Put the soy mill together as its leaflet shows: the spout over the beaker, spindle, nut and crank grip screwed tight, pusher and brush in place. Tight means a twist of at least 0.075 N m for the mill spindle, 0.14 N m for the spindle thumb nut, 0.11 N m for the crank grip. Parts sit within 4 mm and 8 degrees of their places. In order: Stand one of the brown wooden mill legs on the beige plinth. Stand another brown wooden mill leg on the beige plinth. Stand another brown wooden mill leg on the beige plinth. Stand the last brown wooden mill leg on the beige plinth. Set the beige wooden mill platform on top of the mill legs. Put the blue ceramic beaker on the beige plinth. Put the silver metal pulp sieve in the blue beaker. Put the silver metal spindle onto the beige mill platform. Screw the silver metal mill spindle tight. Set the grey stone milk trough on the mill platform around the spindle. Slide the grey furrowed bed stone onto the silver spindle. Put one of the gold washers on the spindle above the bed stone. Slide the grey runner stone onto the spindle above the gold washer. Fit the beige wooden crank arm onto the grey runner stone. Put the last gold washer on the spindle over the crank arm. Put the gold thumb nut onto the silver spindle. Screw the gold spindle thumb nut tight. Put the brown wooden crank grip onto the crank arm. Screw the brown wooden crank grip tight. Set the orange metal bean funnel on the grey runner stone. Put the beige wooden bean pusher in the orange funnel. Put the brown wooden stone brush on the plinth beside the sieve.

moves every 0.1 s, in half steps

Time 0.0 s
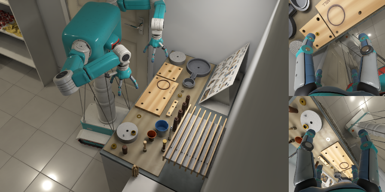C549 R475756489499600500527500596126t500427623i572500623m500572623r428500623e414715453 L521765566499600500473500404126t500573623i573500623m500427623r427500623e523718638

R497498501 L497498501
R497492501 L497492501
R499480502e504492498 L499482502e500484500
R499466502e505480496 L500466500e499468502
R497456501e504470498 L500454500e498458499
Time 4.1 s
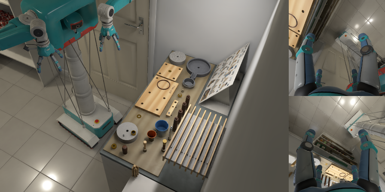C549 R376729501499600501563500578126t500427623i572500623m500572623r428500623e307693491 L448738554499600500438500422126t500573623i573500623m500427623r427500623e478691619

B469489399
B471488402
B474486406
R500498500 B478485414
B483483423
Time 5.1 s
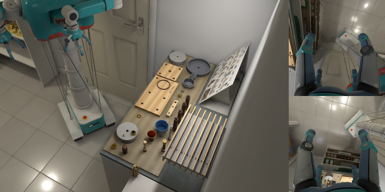C549 R318728526500600500588500548126t500427623i572500623m500572623r428500623e250693542 L405737546499600500412500452126t500573623i573500623m500427623r427500623e458691594

B519477492
B529477497
B538478491
B546478483
B554478477
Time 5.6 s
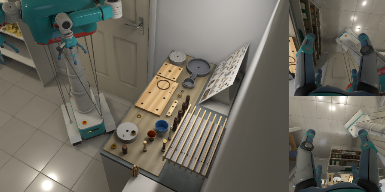C549 R313728516500600501593500537126t500427623i572500623m500572623r428500623e247694540 L402737526499600500407500462126t500573623i573500623m500427623r427500623e460691568

B560477472
B565477468
B568476465
B569476465
B568475466
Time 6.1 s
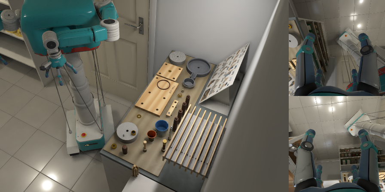C549 R304728495500600501598500518126t500427623i572500623m500572623r428500623e245694531 L393738487499600500402500481126t500573623i573500623m500427623r427500623e458691517

L499498502 B566475469
R499498502 B562474472
B556473477
B549473484
B541472491
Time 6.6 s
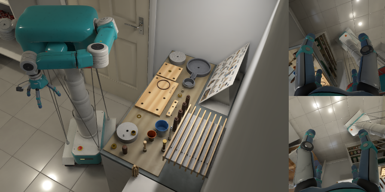C549 R293729476500600501600500500126t500427623i572500623m500572623r428500623e241694524 L380738453500600501400500499126t500573623i573500623m500427623r427500623e449691471

R501496506 B531471498
B520470506
B510469515
B504469524
L502496504 B502469531
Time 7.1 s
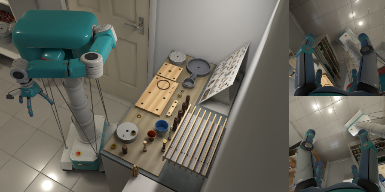C549 R290728469500600501600500496126t500427623i572500623m500572623r428500623e240694518 L376738443500600501400500503126t500573623i573500623m500427623r427500623e446691458

R501498498 B504470535
L501500498 B508471542
L500498500 B511472560
R503498499 B513473574
L504498501 B516475583
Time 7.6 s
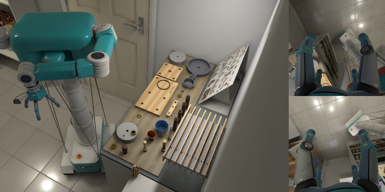C549 R297729455500600501600500506126t500427623i572500623m500572623r428500623e243694498 L385737437500600500400500493126t500573623i573500623m500427623r427500623e454691459

R503498499 B518478590
B520480598
R501498498500498500500 B523483602
L504498501 B524486605
B525489608
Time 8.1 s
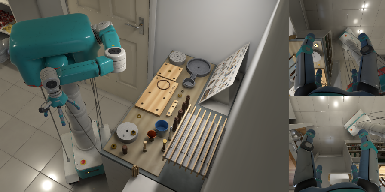C549 R322729424500600501595500532126t500427623i572500623m500572623r428500623e258694452 L412738429499600500405500468126t500573623i573500623m500427623r427500623e472692468

L502498501500498500500 B527493609
R502498501 B527496607
B527499605
B527502597
B527505585
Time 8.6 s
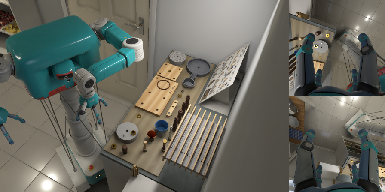C549 R363729396500600501579500561126t500427623i572500623m500572623r428500623e294694402 L446738430499600500421500438126t500573623i573500623m500427623r427500623e491692486

B525508571
R499496502 B523510556
R495496504 L497496501500502500500 B520512538
R495498504500502500500 B517515521
R494498501 B514516511
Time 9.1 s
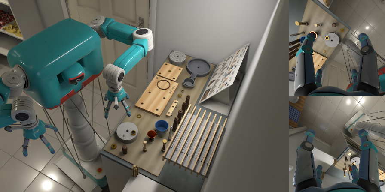C549 R401729384499600501561500579126t500427623i572500623m500572623r428500623e332694371 L472738438499600500439500421126t500573623i573500623m500427623r427500623e501692504

R494498501 L496498499 B509517503
L497498501 B504518494
hold
hold
R498496503
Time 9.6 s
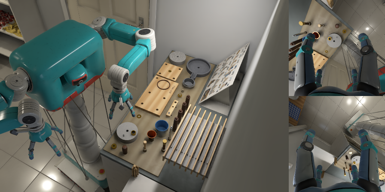C549 R404729382499600501560500580126t500427623i572500623m500572623r428500623e336694369 L476738436499600500440500420126t500573623i573500623m500427623r427500623e503692503

hold
hold
hold
L499498502t500499500i499500500m500501500r501500500 B500500500
L509502508t500491500i491500500m500509500r509500500
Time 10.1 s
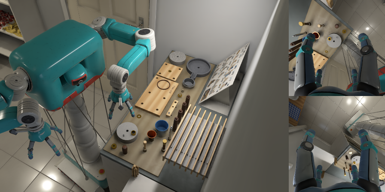C549 R404728382499600501561500579126t500427623i572500623m500572623r428500623e336694369 L475738436499600500439500420126t500573623i573500623m500427623r427500623e504692502

L524506514500502500500t500488500i488500500m500512500r512500500
L534510528500504500500t500489500i489500500m500511500r511500500
R497496505 L544514539500506500500t500492500i489500500m500511500r511500500
L557518541500508500500t500494500i489500500m500511500r511500500
R503498499 L564522541500510500500t500495500i489500500m500511500r511500500
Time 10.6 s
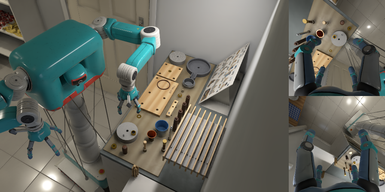C549 R404729382499600501561500579126t500427623i572500623m500572623r428500623e336694369 L486742443499600500436500423100t500557624i556500624m500444624r444500624e511694511

L563522542500510500500t500495500i489500500m500511500r511500500
L561520546500512500500t500494500i489500500m500511500r511500500
L561520546500514500500t500492500i489500500m500511500r511500500
L561520541500514500500t500491500i488500500m500512500r512500500
R497498501 L563522540501514498500t500491500i488500500m500512500r512500500
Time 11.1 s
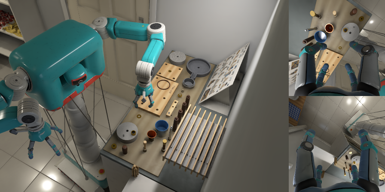C549 R404728382499600501561500579126t500427623i572500623m500572623r428500623e336694369 L504748456499600500427499431074t500547624i540500624m500460624r460500624e518699526

L564522541501514498500t500492500i488500500m500512500r512500500
L563522542500514500500t500489500i492500500m500508500r508500500
L562520544500514500500t500488500i494500500m500506500r506500500
L562520544500514500500t500487500i495500500m500504500r505500500
L563522542500516500500t500496499i492500498m500508498r508500498
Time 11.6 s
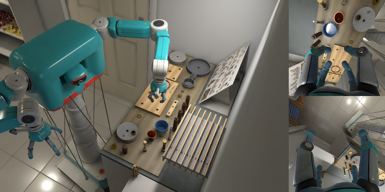C549 R404728382499600501561500580126t500427623i572500623m500572623r428500623e336694369 L522755467499600500419500442046t500531624i528500624m500472624r472500624e522703539

L563522542498516499500t500487495i478500491m500522491r522500491
L564522545498514499500t500495498i494500498m500506498r506500498
L564520545501514498500t500488496i489500495m500512495r511500495
L563520542501514498500t500503502i512500504m500489504r488500504
L563522542500514500500
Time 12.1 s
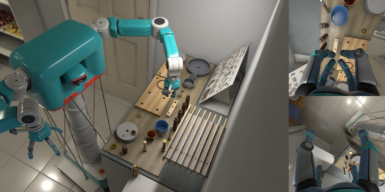C549 R404729382499600501561500580126t500427623i572500623m500572623r428500623e336694369 L540762479500600500411500454021t500520620i515500619m500486619r485500619e523706549

L563522542500514500500t500506503i511500504r489500504
L562522544500512500500
L562522544500512500500
L560526543500510500500
L560530540499510497500
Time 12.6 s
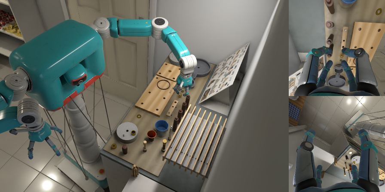C549 R404729382499600501561500580126t500427623i572500623m500572623r428500623e336694369 L558769491499600500406499465038t500526623i525500623m500475623r475500623e523710554

L551534535499508497500
L540536530500506500500
L525532517500504500500
L512526508
L502512504
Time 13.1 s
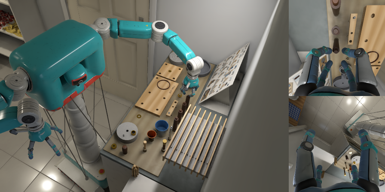C549 R404729382499600501561500580126t500427623i572500623m500572623r428500623e336694369 L568779497499600500405499469038t500526623i525500623m500475623r475500623e523715553

hold
hold
hold
hold
hold
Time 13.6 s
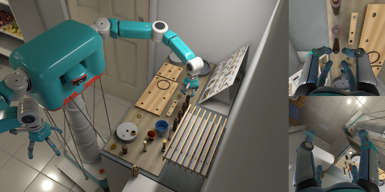C549 R404729382499600501561500580126t500427623i572500623m500572623r428500623e336694369 L568779497500600500405500469038t500526623i525500623m500475623r475500623e523715553

L499494502
hold
L497496501
hold
hold
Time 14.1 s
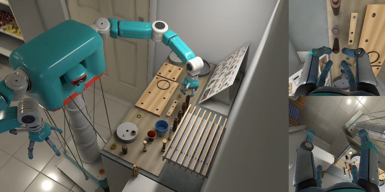C549 R404729382499600501561500580126t500427623i572500623m500572623r428500623e336694369 L568779497500600500405500469038t500526623i525500623m500475623r475500623e523715553

L500514500
L503530499
L501542498
L501544498t500496500i496500500m500503500r504500500
L500540500t500495500i495500500m500504500r505500500
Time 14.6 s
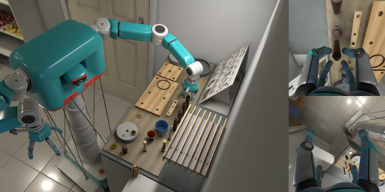C549 R404729382499600501561500580126t500427623i572500623m500572623r428500623e336694369 L568788497500600500405500469037t500525623i525500623m500475623r475500623e522720551

L499530502t500495500m500504500
L497516501t500495500i495500500m500504500r505500500
Lt500495500i495500500m500504500r505500500
Lt500495500i495500500m500504500r505500500
Lt500495500i495500500m500505500r505500500
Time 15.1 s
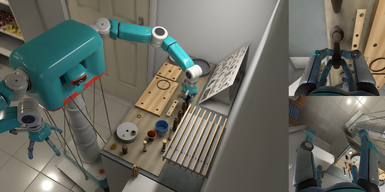C549 R404729382499600501561500580126t500427623i572500623m500572623r428500623e336694369 L568793497500600500405500469023t500517623i518500623m500481623r482500623e522722550

Lt500499500i499500500m500505500r501500500
Lt500496498i494500497m500505498r506500497
Lt500490494i485500492m500514492r515500492
Lt500484490i477500486m500522486r523500486
L499494502t500484491i476500486m500523486r524500486
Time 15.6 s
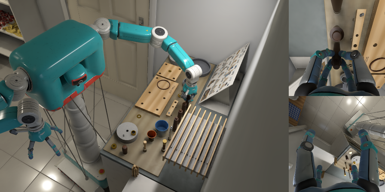C549 R404729382499600501561500580126t500427623i572500623m500572623r428500623e336694369 L568793497500600500405500469019t500515622i516500623m500483623r484500623e522722550

L499478502
L497460501
L487452498
L473454497
L453462495
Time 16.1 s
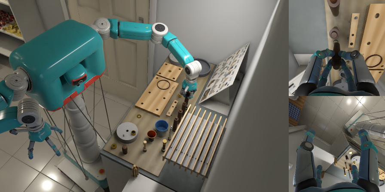C549 R404729382499600501561500580126t500427623i572500623m500572623r428500623e336694369 L565784496500600500405500469018t500515622i516500622m500483622r484500622e523717553

L432470490
L414476488
L401484486
L395492487
L395498487e500488507
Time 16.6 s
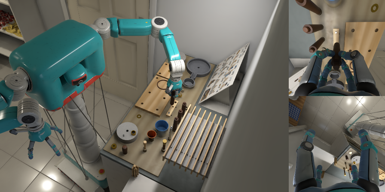C549 R404729382499600501561500580126t500427623i572500623m500572623r428500623e336694369 L542779493501600500405500469018t500515622i516500622m500483622r484500622e522713561

L405508487e500496500
L419514489
L444524494
L471528497
L487518498
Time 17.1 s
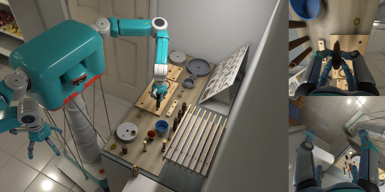C549 R404729382499600501561500580126t500427623i572500623m500572623r428500623e336694369 L523784490500600500405500469018t500515622i516500622m500483622r484500622e522715561

hold
hold
hold
L499498502
L499502502501500498500
L497504501
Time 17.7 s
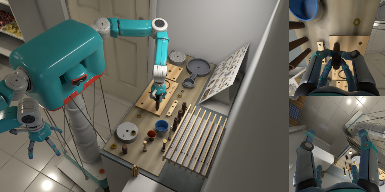C549 R404729382499600501561500580126t500427623i572500623m500572623r428500623e336694369 L523786490501600500405501469018t500515622i516500622m500483622r484500622e522716560

L497504501501500498500
L497504501
L498506499501500498500
L500508500
L499508502
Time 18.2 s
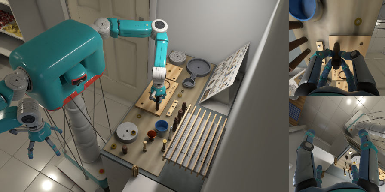C549 R404729382499600501561500580126t500427623i572500623m500572623r428500623e336694369 L523788490502600501405502469018t500515622i516500622m500483622r484500622e522717559

L499506502
L499506502
L499506502
L499506502
L499504502
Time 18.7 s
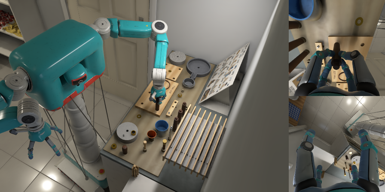C549 R404729382499600501561500580126t500427623i572500623m500572623r428500623e336694369 L523790490502600501405502469018t500515622i516500622m500483622r484500622e522718559

Li478499487m500523486
hold
hold
hold
Lt500489495i483499491m500518490r517499491
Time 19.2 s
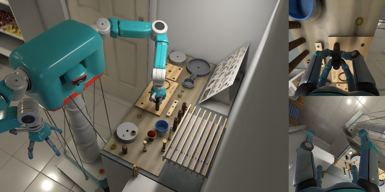C549 R404729382499600501561500580126t500427623i572500623m500572623r428500623e336694369 L523791490502600501405502469018t500515622i516500622m500483622r484500622e522718559

Lt500496498i494500497m500507497r506500497
Lt500501500i501500500m500499500r499500500
Lt500502500i502500500m500498500r498500500
Lt500503500i503500500m500497500r497500500
Lt500504500i504500500m500496500r496500500
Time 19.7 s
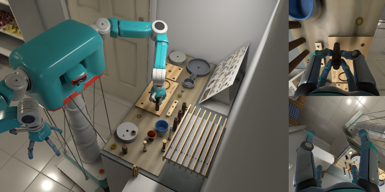C549 R404729382499600501561500580126t500427623i572500623m500572623r428500623e336694369 L523791490502600501405502469024t500517623i518500623m500480623r482500623e522718559

Lt500508500i507500500m500493500r493500500
Lm500495500
hold
hold
hold
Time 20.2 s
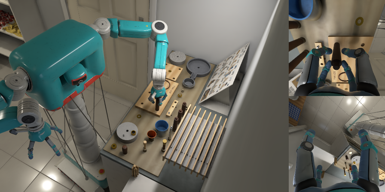C549 R404729382499600501561500580126t500427623i572500623m500572623r428500623e336694369 L523791490502600501405502469037t500525623i525500623m500475623r475500623e522718559

hold
L498494499
L498478499
L499458502
L501442503
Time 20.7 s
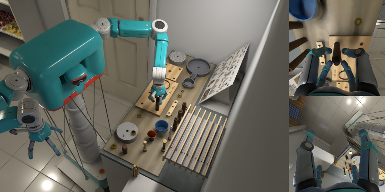C549 R404729382499600501561500580126t500427623i572500623m500572623r428500623e336694369 L523786490502600501405502469037t500525623i525500623m500475623r475500623e522716560

L504436501
L519442496
L539452492
L564468490499500502500
L585480488
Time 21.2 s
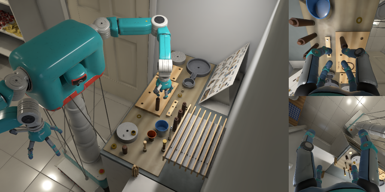C549 R404729382499600501561500580126t500427623i572500623m500572623r428500623e336694369 L532773489501600501405501469037t500525623i525500623m500475623r475500623e523710559

L597490485
L599498485
L592510485
L578520488498500499500
L553528492
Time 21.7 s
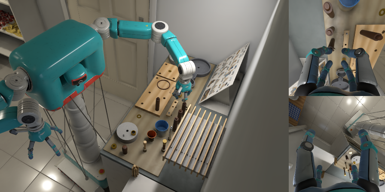C549 R404729382499600501561500580126t500427623i572500623m500572623r428500623e336694369 L557775484500600500405500469037t500525623i525500623m500475623r475500623e523713547

L528530497500500500500
L510518499
hold
hold
hold
